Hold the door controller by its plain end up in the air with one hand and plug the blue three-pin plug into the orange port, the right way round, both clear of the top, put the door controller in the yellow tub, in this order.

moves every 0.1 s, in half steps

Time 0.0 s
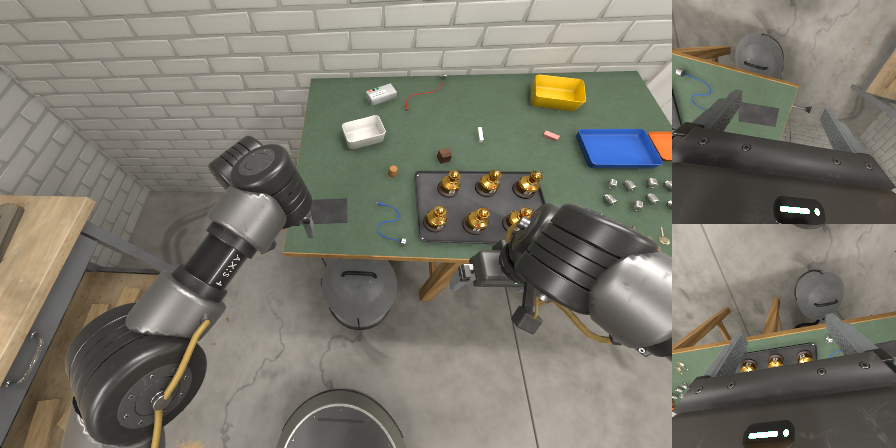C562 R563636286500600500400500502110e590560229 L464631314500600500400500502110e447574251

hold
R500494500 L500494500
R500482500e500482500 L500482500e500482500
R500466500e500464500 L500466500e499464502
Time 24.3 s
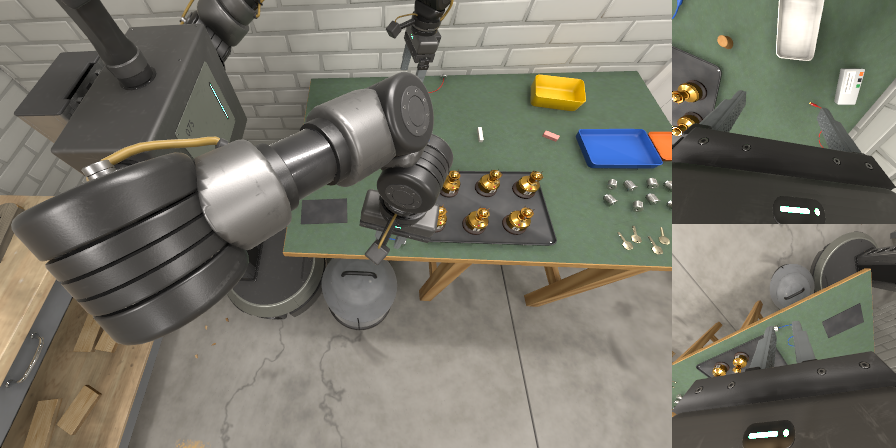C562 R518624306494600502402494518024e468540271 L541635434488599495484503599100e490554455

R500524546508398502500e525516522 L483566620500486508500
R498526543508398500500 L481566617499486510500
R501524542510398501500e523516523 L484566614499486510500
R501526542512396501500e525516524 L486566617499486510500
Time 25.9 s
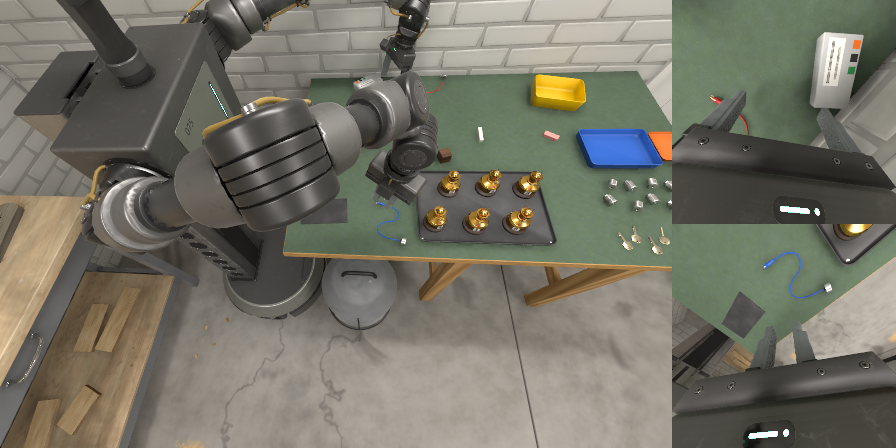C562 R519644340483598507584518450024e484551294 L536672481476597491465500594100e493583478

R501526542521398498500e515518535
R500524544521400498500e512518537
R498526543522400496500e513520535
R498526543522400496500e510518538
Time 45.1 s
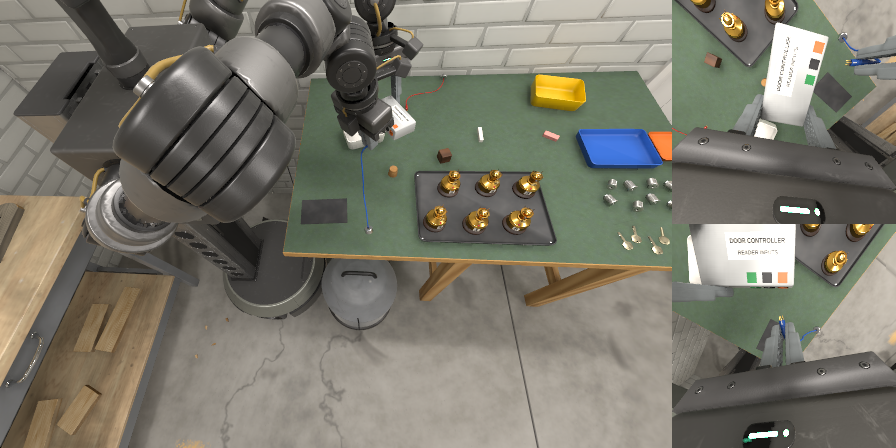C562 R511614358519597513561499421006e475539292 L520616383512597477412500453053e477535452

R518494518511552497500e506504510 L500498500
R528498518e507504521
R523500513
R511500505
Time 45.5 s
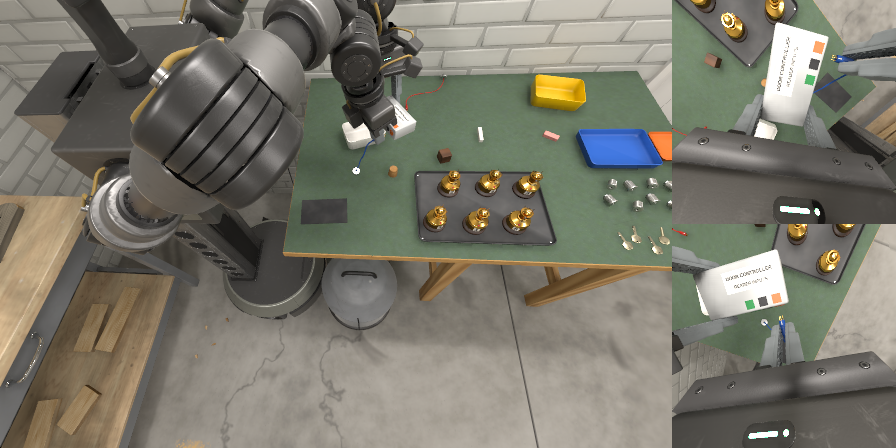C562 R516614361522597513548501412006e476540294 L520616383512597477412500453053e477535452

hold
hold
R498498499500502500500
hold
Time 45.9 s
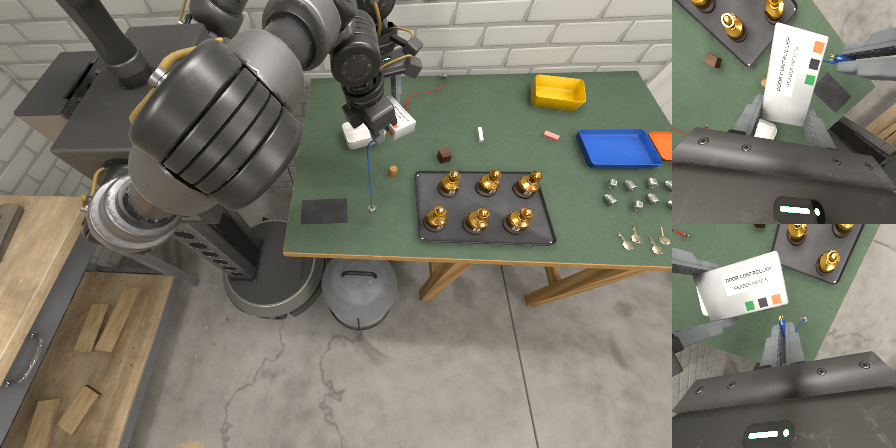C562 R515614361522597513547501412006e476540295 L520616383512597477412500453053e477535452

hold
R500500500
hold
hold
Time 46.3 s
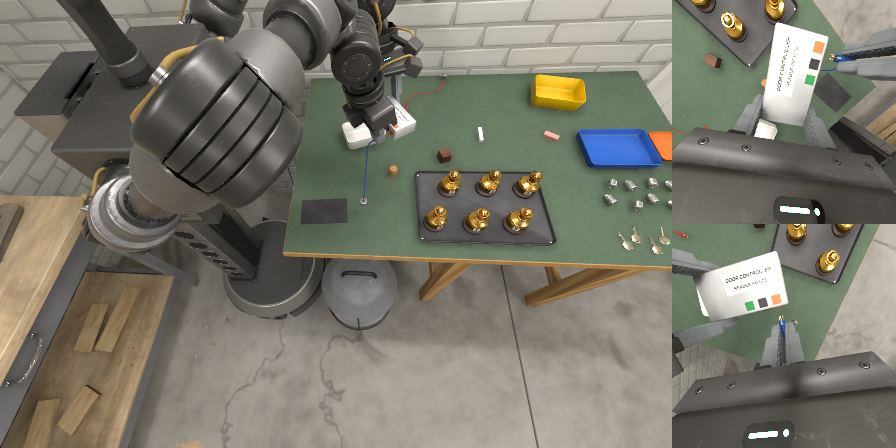C562 R516614361522597513547501412006e476540295 L520616383512597477412500453053e477535452

hold
hold
hold
R504500501507500504500
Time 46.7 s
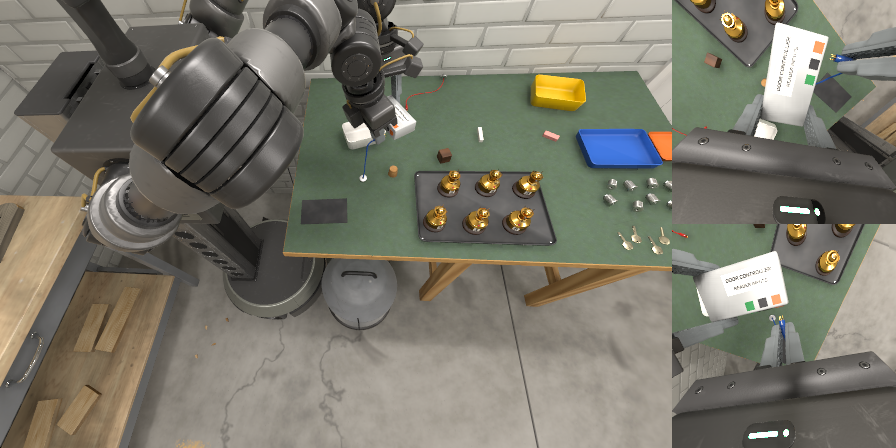C562 R516614361522597513547502412006e476540295 L520616383512597477412500453053e477535452

R508498502512502508500
R510498503
R510500503
R507500504
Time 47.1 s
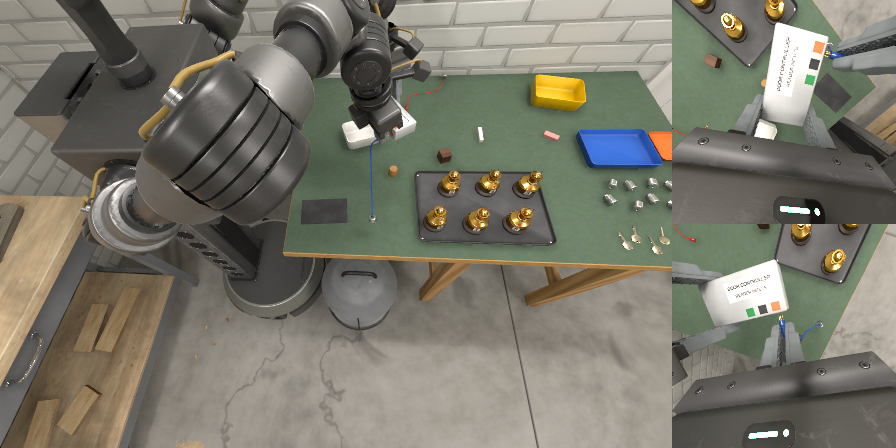C562 R518614361519596518546508412006e477542292 L520616383512597477412500453053e477535452

R505500505
R505498505501498498500
R507500504
R510500503502498499500 L499500498500502500500
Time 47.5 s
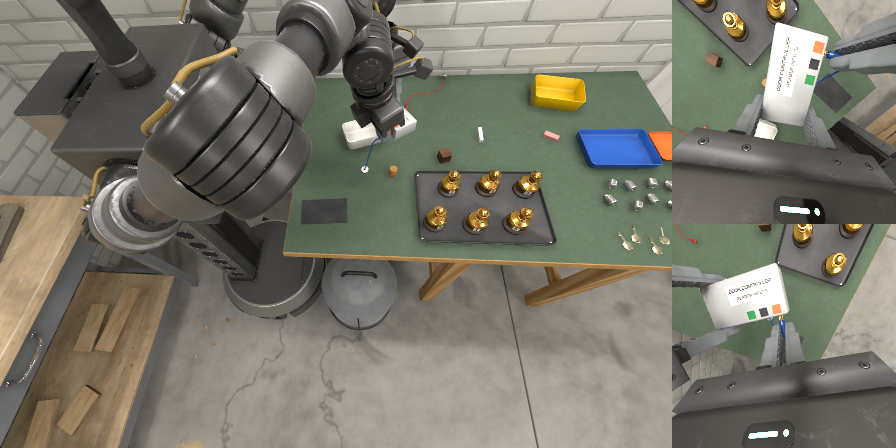C562 R519614362519596519547508412006e478542293 L520616384512597477412500452053e477535452

R511500505502498499500
R513500506
R514498508501498496500
R514498508501496496500 L493498496
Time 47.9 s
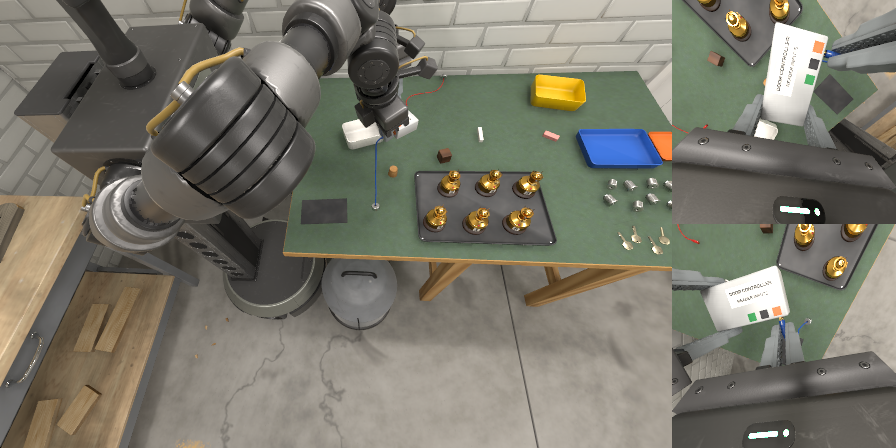C562 R520614363519596519548508413006e478543294 L521616384513597478413501451053e477535452

R514498508
R511500505503498497500
hold
hold
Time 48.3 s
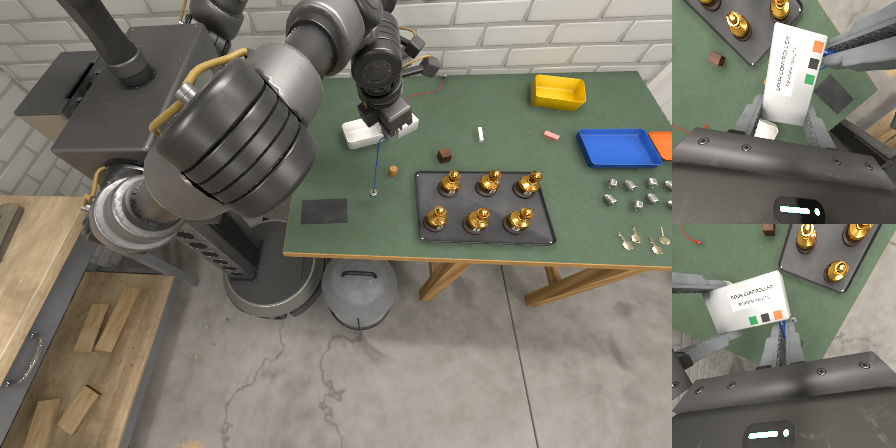C562 R521614363519596520550508414007e478543294 L521616384514597478413501451053e477535452

hold
hold
hold
hold
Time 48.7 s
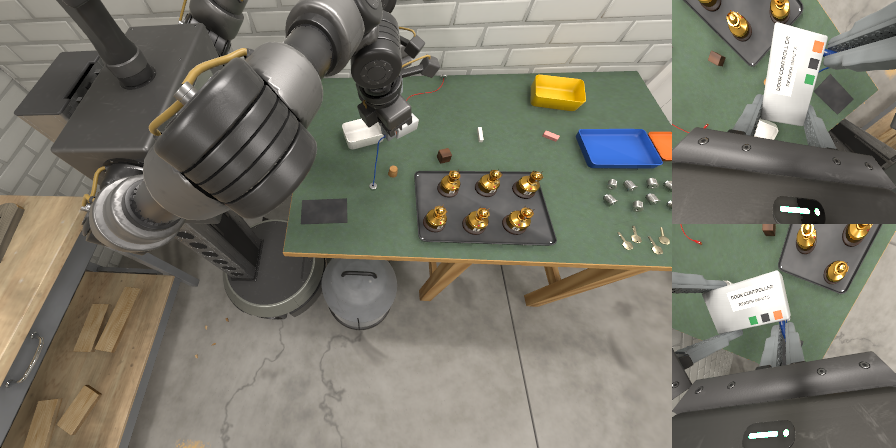C562 R521614363519596520550508414007e478543294 L521616384514597478413501451053e477535452

R492498498501504498500
R483498493500506500517
R485498494500506500500
hold
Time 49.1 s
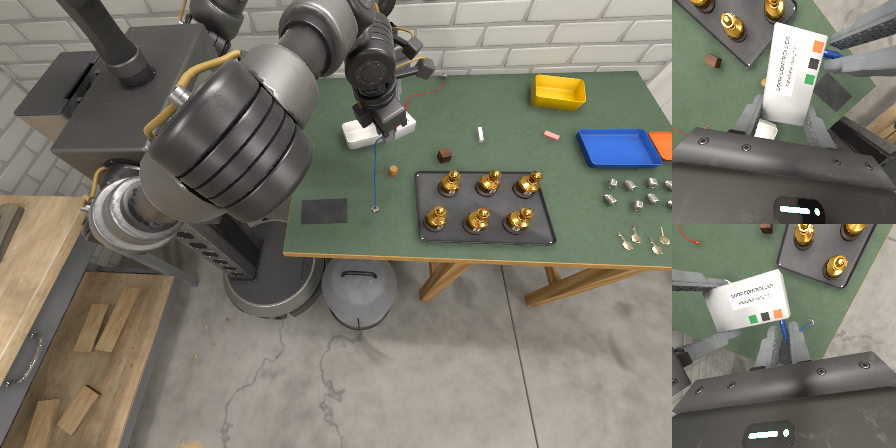C562 R519614362520596520547508412023e478543293 L520616383512597477411500454053e477535452

hold
hold
hold
R495496496
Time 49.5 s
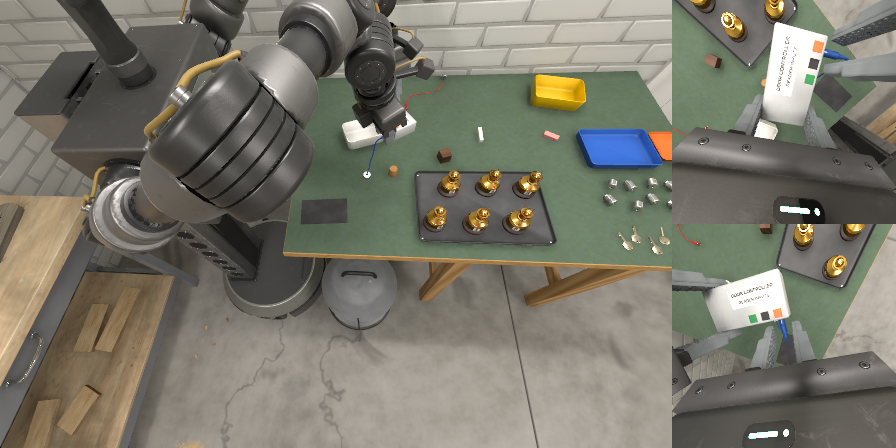C562 R519614362520596520547508412024e478543293 L520616383512597477411500454053e477535452

R481474486
R465456478
R452470472
R449502473 L498494499
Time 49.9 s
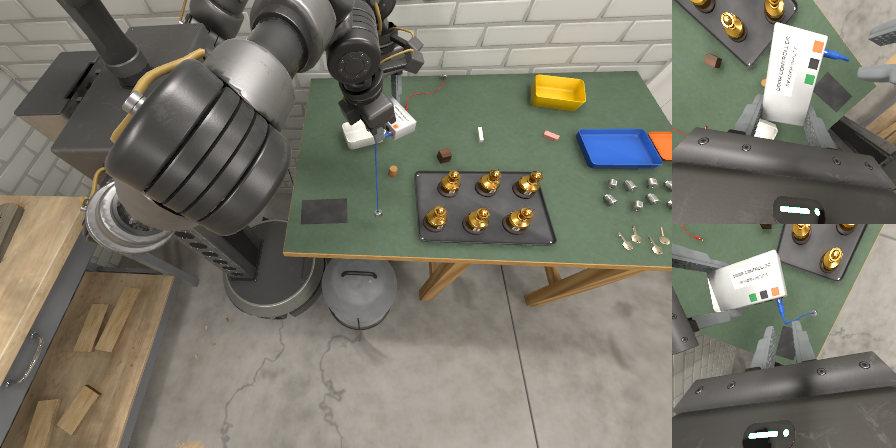C562 R512609358520596520547508412024e474539288 L520616383512597477411500454053e477535452

R466514482 L500476500
R486508492499500502500 L502452501
L502430501
L499422502
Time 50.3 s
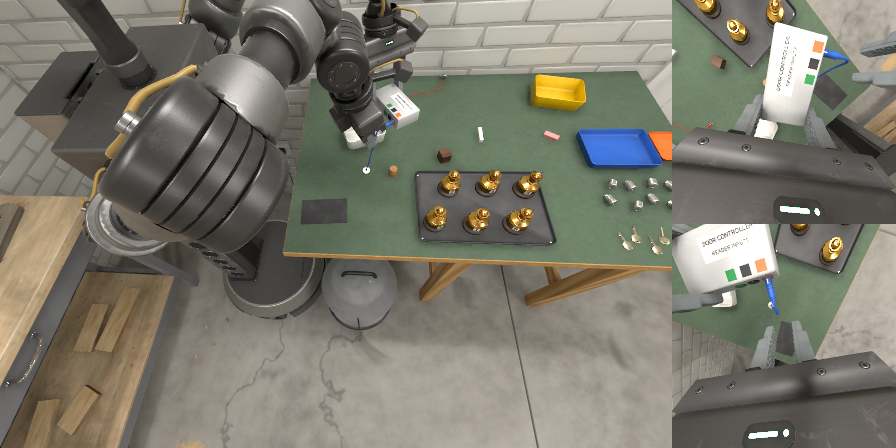C562 R509610357520596520547508412024e474540285 L521606384512597477411500454053e474532452

L498428499e466468486
L498446499
R500500500 L501470498
hold
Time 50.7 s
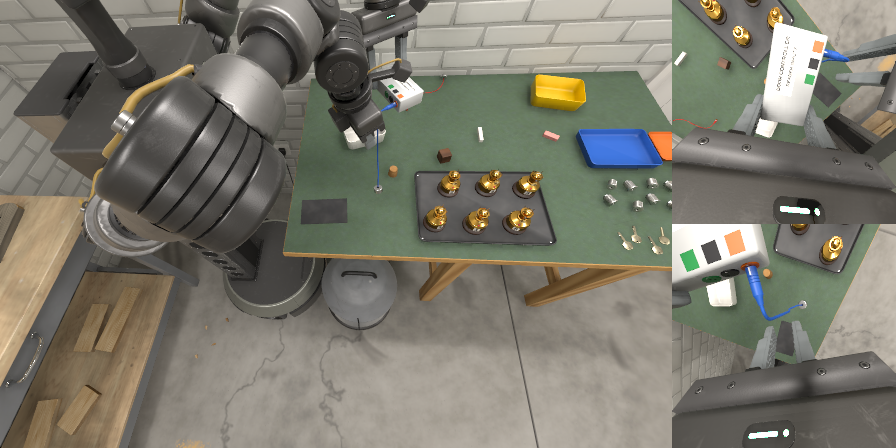C562 R509610357520596520547508412024e474540285 L520597383512597477411500454053e468527450

hold
hold
hold
hold
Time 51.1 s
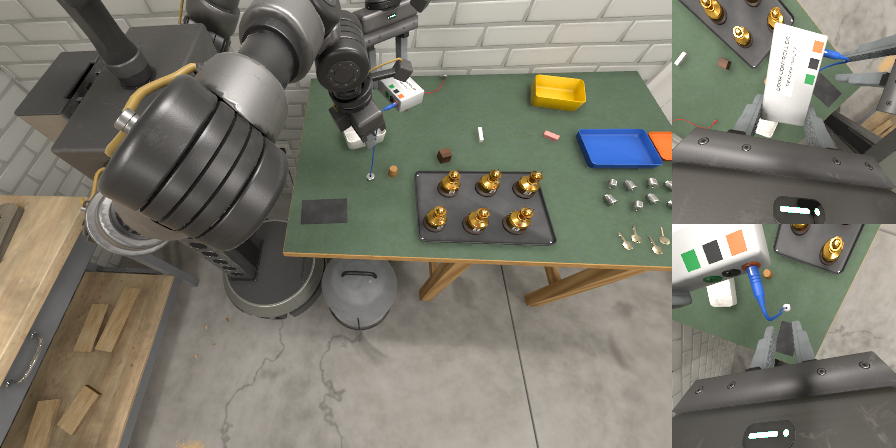C562 R509610357520596520547508412024e474540285 L520597383512597477411500454053e468527449

L498498499
hold
hold
hold
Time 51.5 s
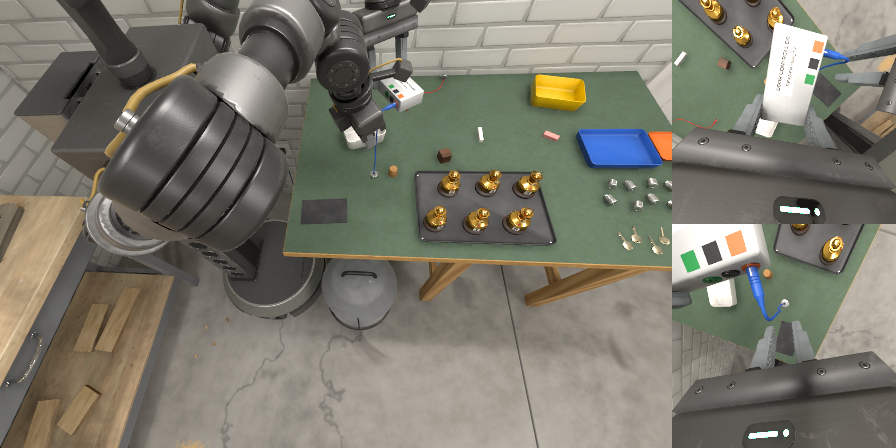C562 R509610357520596520547508412024e474540285 L520597383512597477411500454053e468527449

L498498499 B500500499
B500500495
B500500487
B500500479
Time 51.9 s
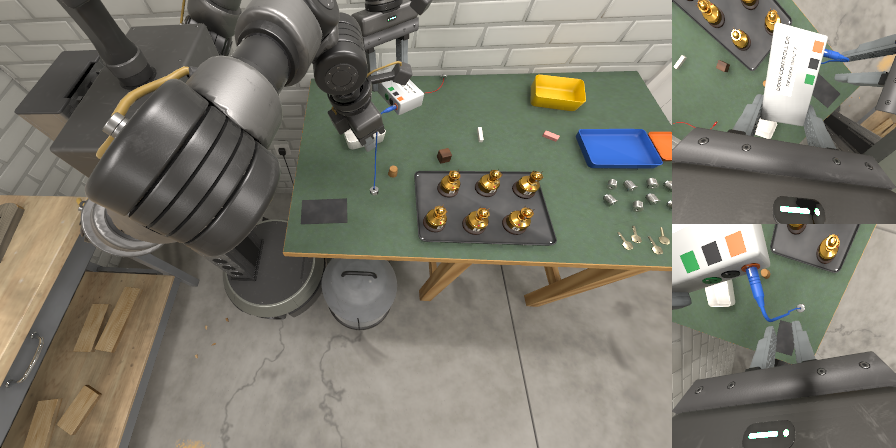C562 R509610354520596519545508411024e472540284 L520597381511597477410500456053e470527448

R499500496 L499500496 B500500471
B500500463
B500500455
L499498498 B500500449
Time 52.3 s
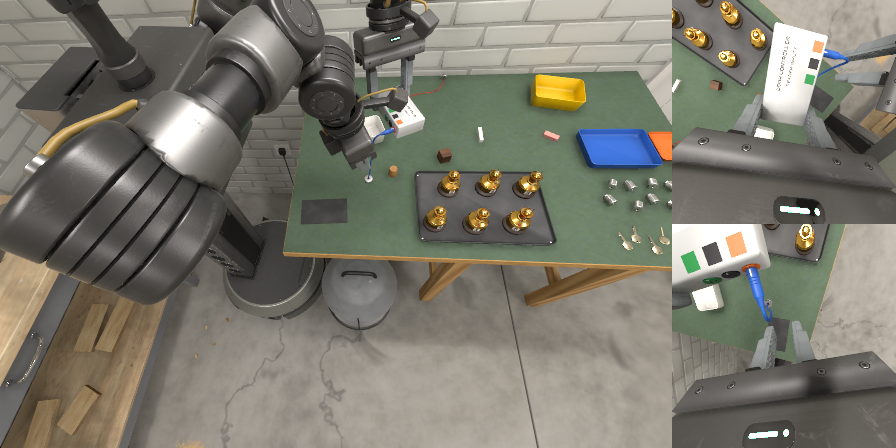C562 R506610340522596517534508406024e462540275 L520597365509597476406500466053e477527439

B500500443
L499498498 B500500437
R499500498 B500500432
B500500428
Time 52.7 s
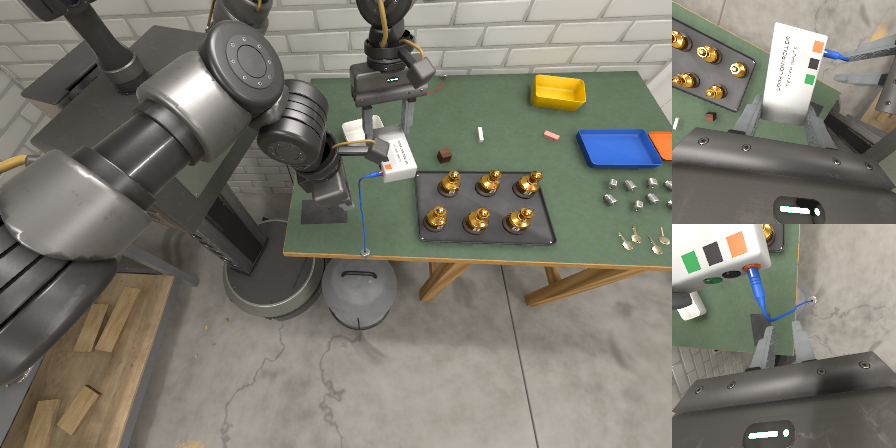C562 R497610318525596512515508402024e443540263 L516597339504597475401500485053e488527421

B500500424
L498498499 B500500421
B500500418
R498498499 B500500416
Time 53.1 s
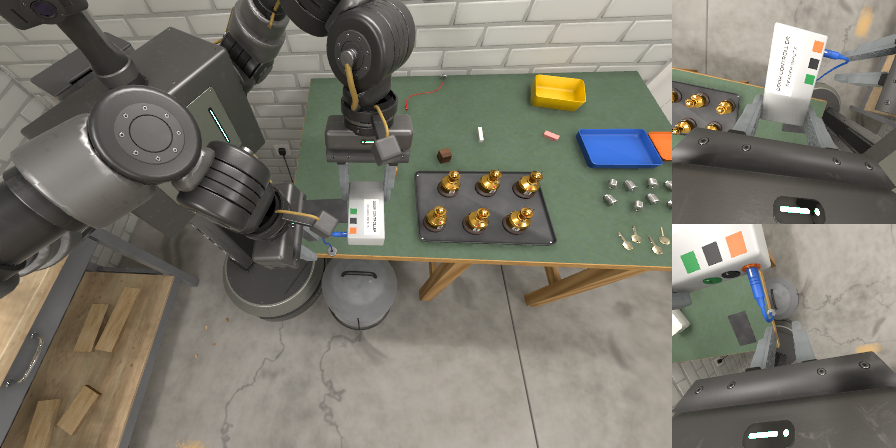C562 R481610294527596506492508401024e416540253 L505597310498597474400500509053e496527397

B500500415
B500500415
B500500417
B500500417
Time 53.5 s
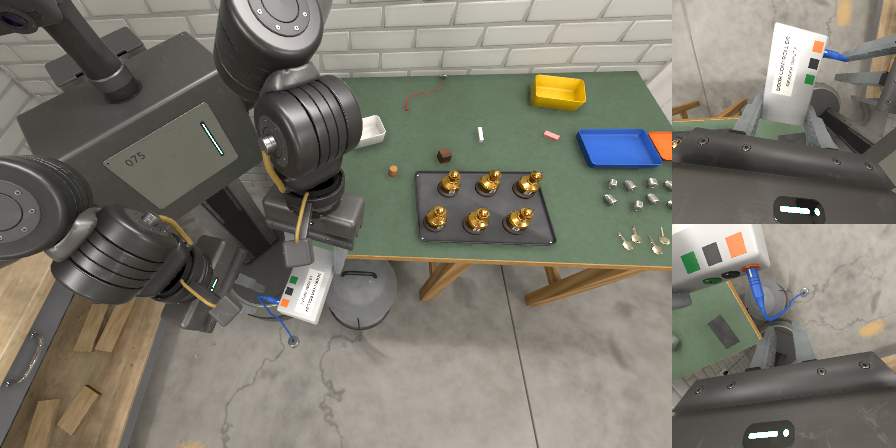C562 R459610273528596499467508406024e385540250 L485597283491597476406500533053e499527369

B500500420
B500500424
B500500428
B500500431
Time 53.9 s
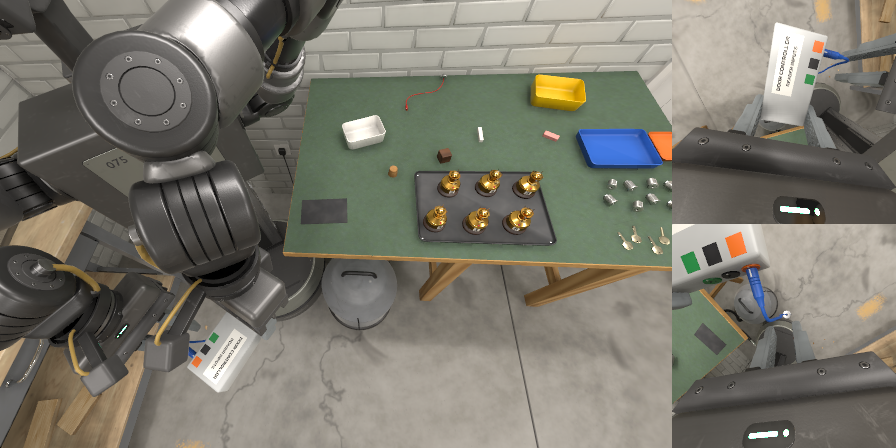C562 R434610260527596493447508416024e357540254 L463597264486597478416500554053e495527344

B500500438
R501500502 B500500443
B500500450
B500500456
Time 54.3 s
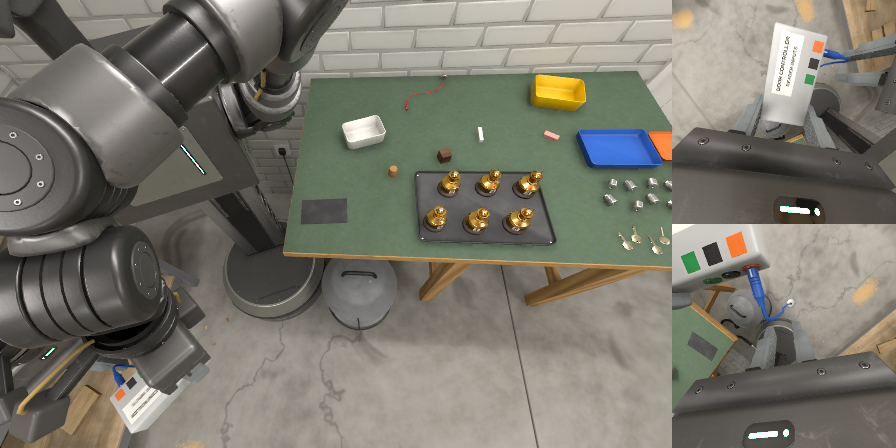C562 R415610254525596488434508425024e338540262 L444597253483597481426500567053e489527326

B500500464
L504498501 B500500472
R504498501 B500500480
B500500487
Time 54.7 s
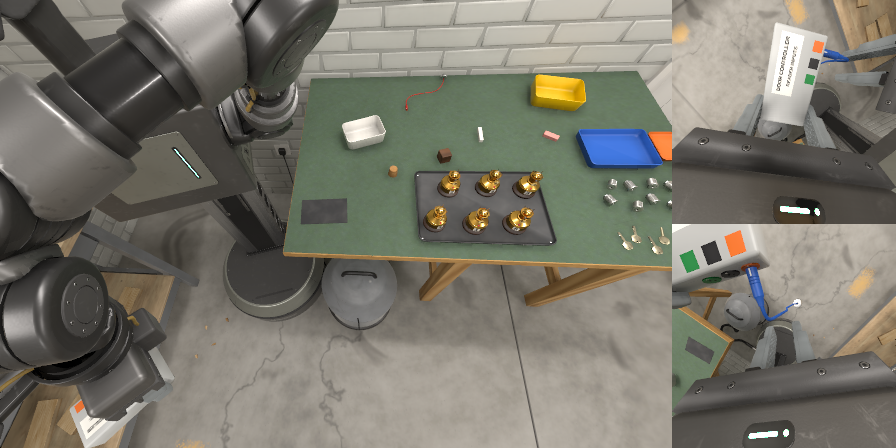C562 R406610252524596487428508431024e328540267 L435597249481597482431500572053e484527318

R504500501 L503500503
B500500499
R501500502 B500500498
L500498500 B500500496
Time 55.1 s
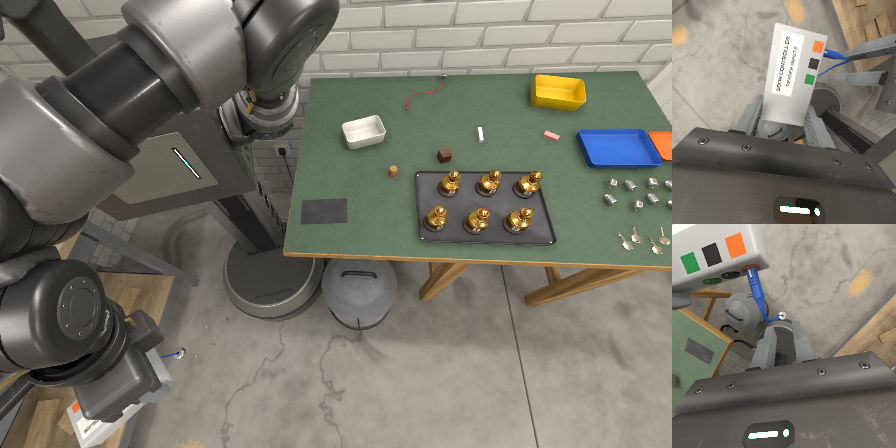C562 R406610252524596486428508431024e327540267 L434597249481597482432500573053e484527317

B500500494
B500500492
B500500491
B500500489
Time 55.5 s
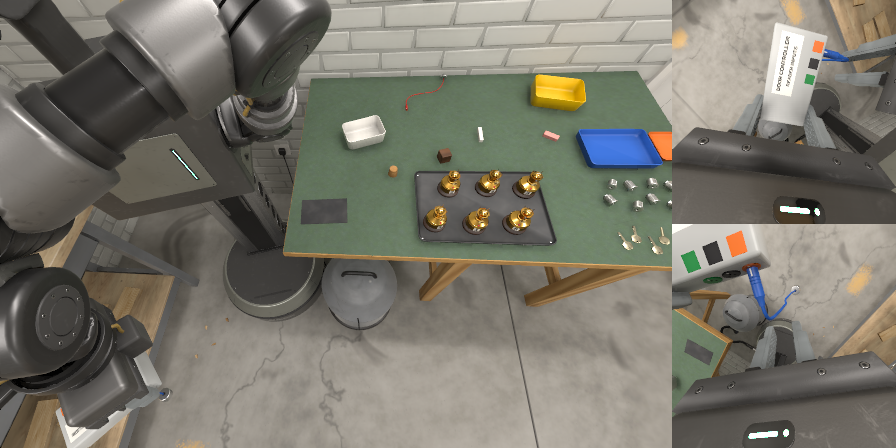C562 R403610252524596486426508433024e325540269 L431597248481597483433500574053e483527315

B500500488
B500500487
B500500486
B500500484
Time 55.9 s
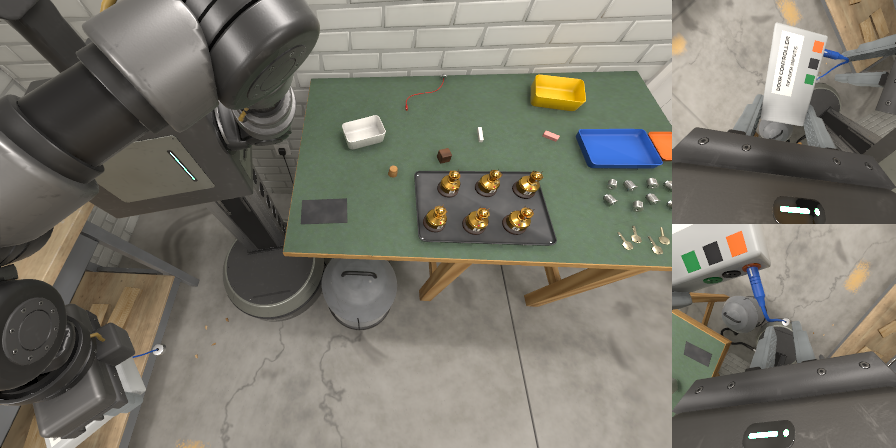C562 R398610252523596485423508436024e321540271 L426597246480597484436500577053e480527311

B500500484
B500500483
B500500483
B500500482
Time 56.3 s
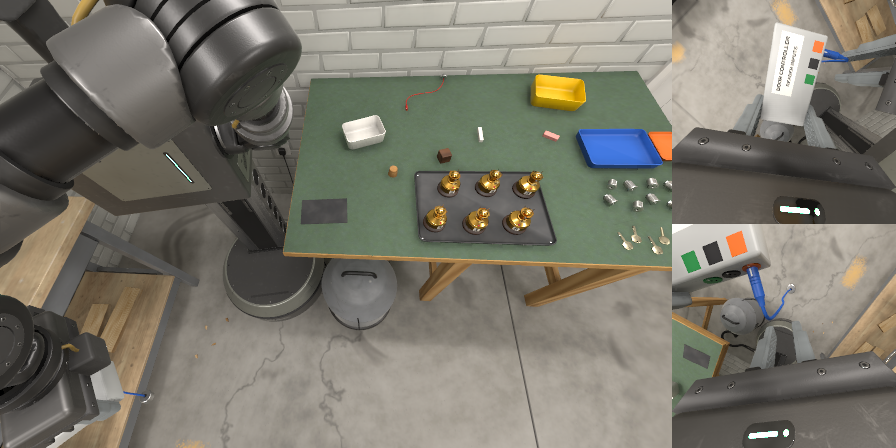C562 R392610251522596484420508440024e316540275 L420597244479597485440500580053e477527306

B500500482
B500500482
B500500482
B500500483
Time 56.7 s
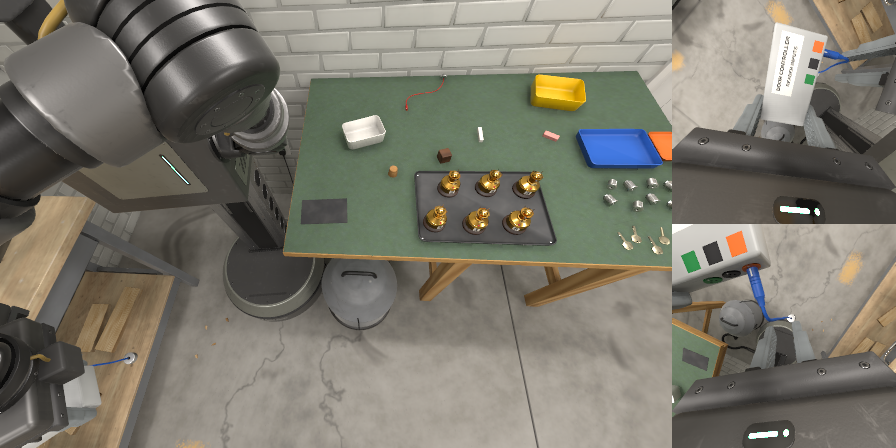C562 R385610251521596482417508445024e311540279 L413597243479597486445500583053e474527302

B500500483
B500500484
B500500485
B500500486
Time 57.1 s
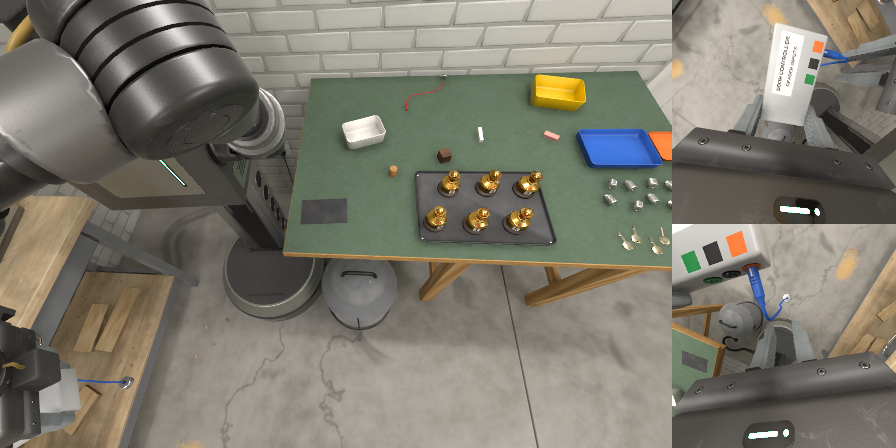C562 R380610252521596481415508448024e306540283 L407597242478597487449500586053e470527298

B500500487
B500500488
B500500490
B500500491
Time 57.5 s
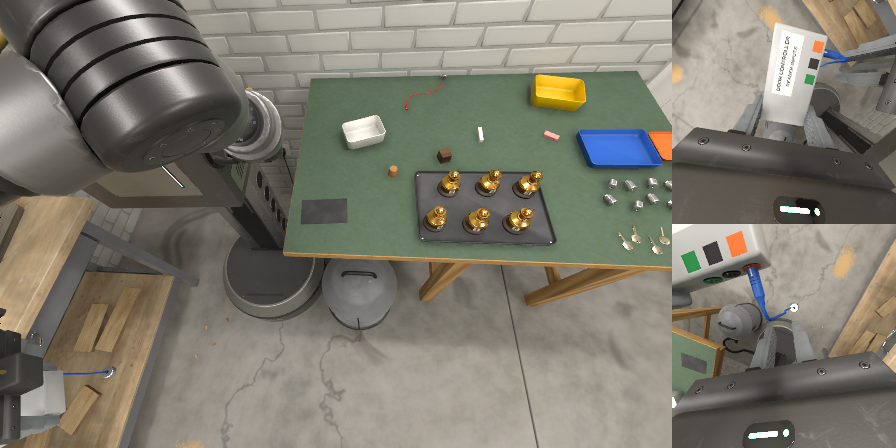C562 R375610252520596481413508451024e303540286 L402597241477597488452500588053e467527295

B500500492
B500500494
B500500496
hold
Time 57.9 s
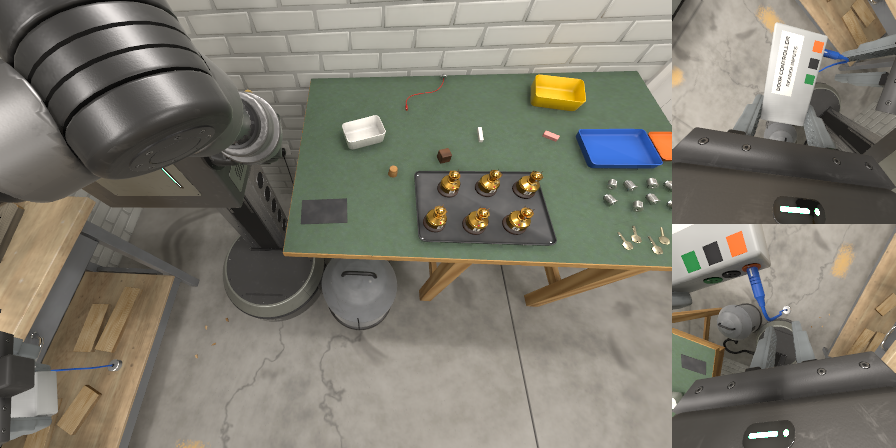C562 R373610252520596480412508453024e301540287 L400597241477597488453500588053e466527293

hold
B500500500
B500500499
B500500498
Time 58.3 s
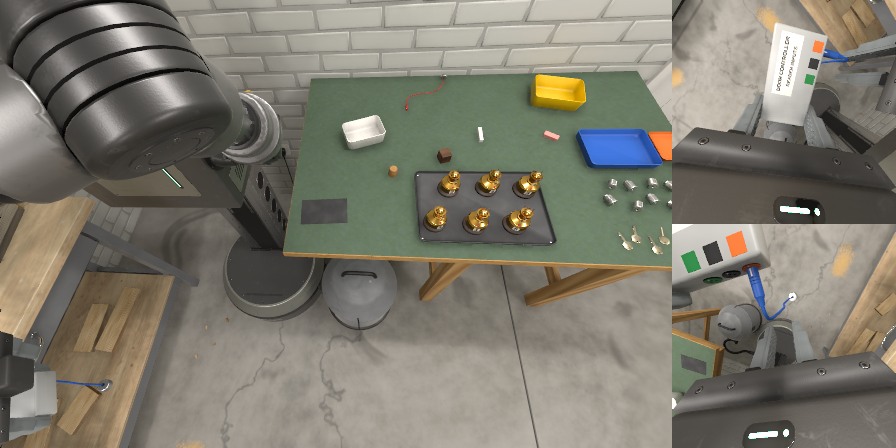C562 R373610252520596480412508453024e301540288 L400597241477597488453500588053e466527293

B500500498
B500500497
B500500496
B500500496
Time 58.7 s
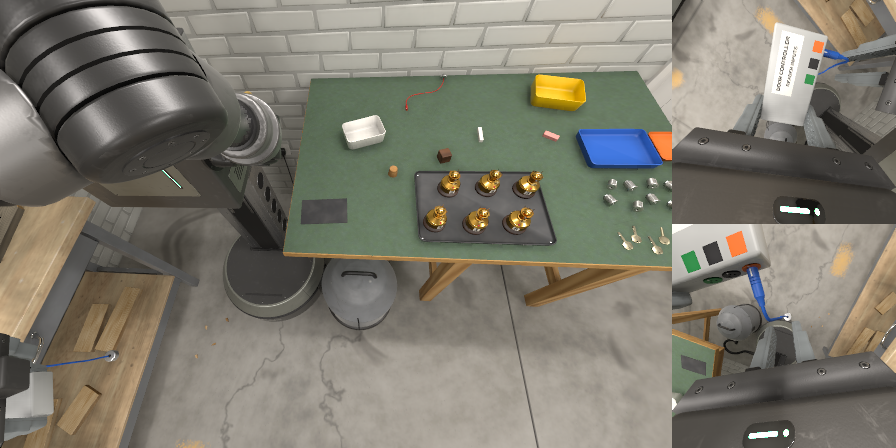C562 R372610252519596480412508454024e301540288 L398597241477597488454500589053e465527293

B500500495
B500500495
B500500494
B500500494
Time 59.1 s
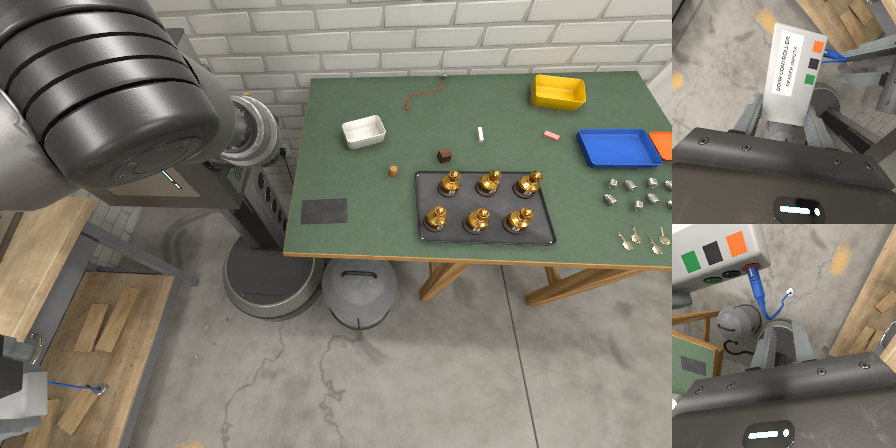C562 R370610253519596480411508455024e299540290 L396597241477597489456500590053e464527291

B500500493
B500500493
B500500493
B500500493
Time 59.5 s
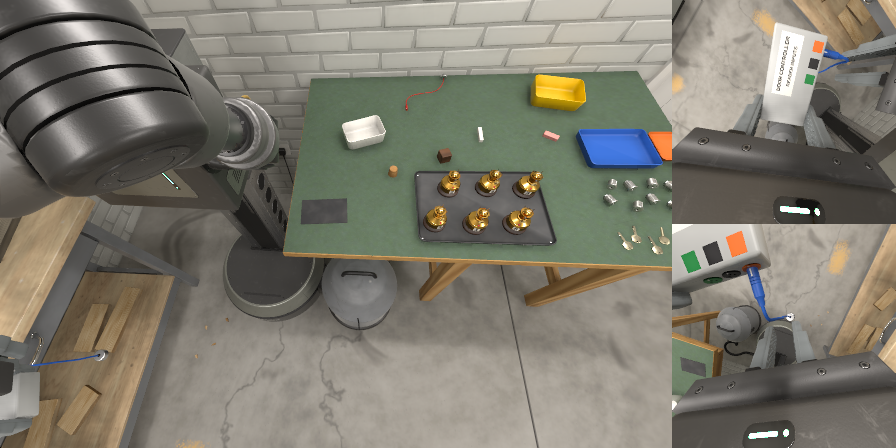C562 R368610253519596480410508457024e298540292 L394597241477597489457500590053e462527290

B500500492
B500500491
B500500500
hold
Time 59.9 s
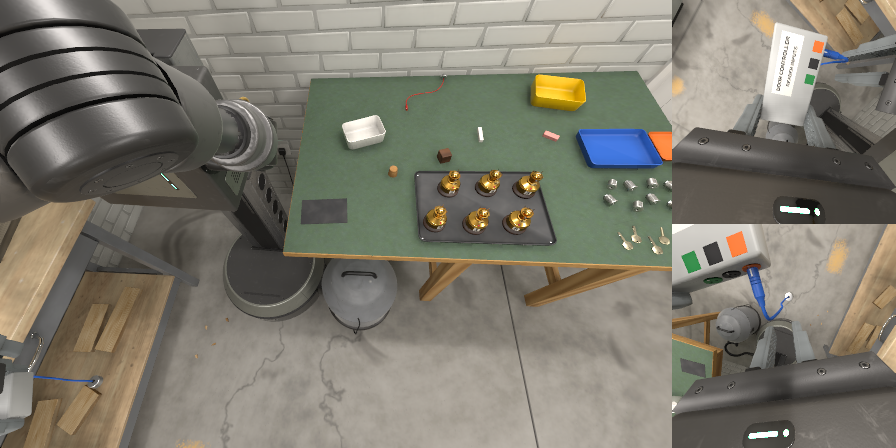C562 R366610253519596479410508458024e296540293 L392597241477597489458500591053e461527289

hold
hold
hold
hold
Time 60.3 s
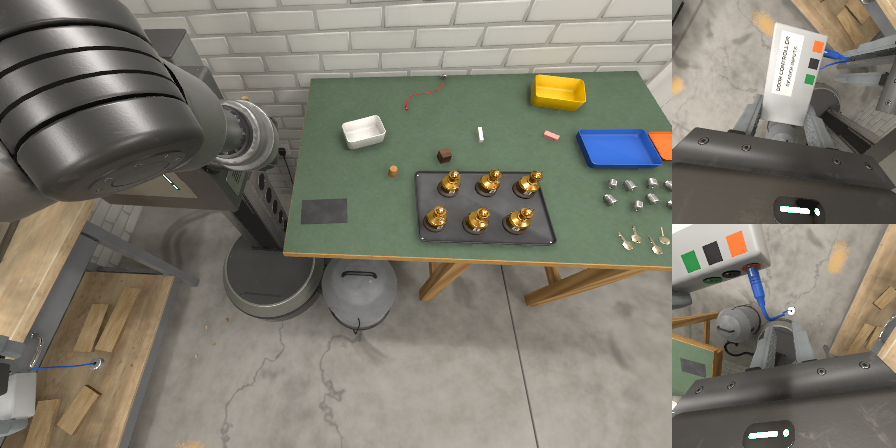C562 R367610253518596479410508458024e297540293 L393597241477597489458500591053e461527289

hold
hold
hold
hold
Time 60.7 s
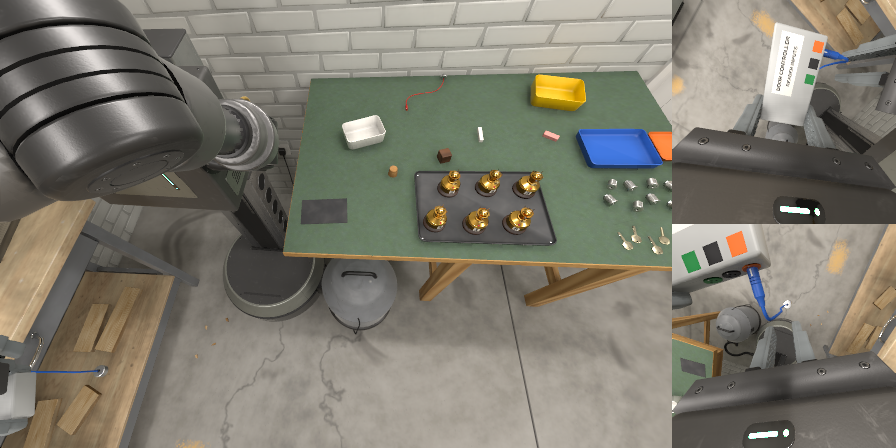C562 R367610253518596479410508458024e297540293 L393597241477597489458500591053e461527289

hold
hold
hold
hold
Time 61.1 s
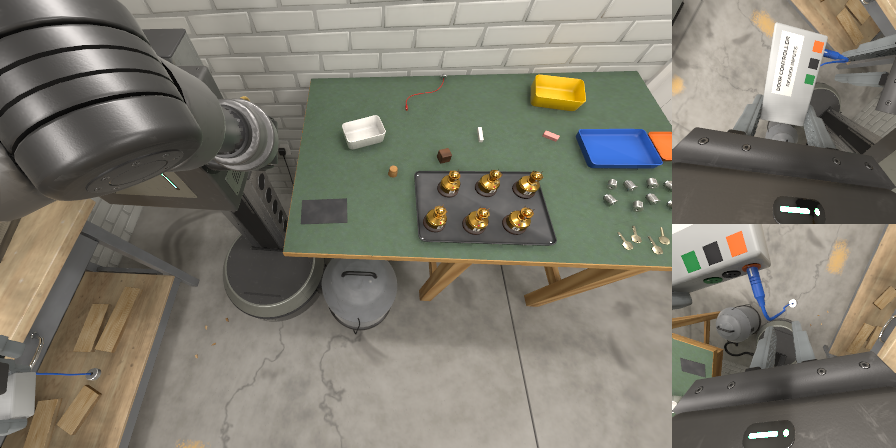C562 R367610253518596479410508458024e297540293 L392597241477597489458500591053e461527289

hold
hold
B500500502
B500500505
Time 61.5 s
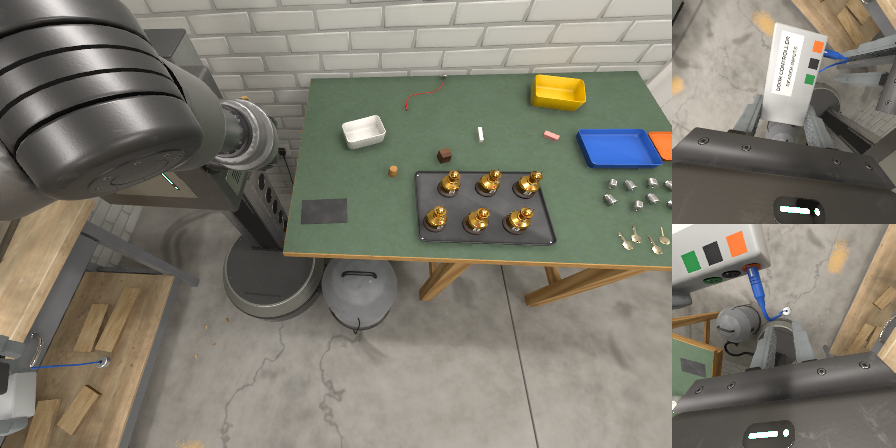C562 R367610253519596479410508458024e297540292 L393597241477597489458500591053e461527289

B500500509
B500500509
B500500500
hold
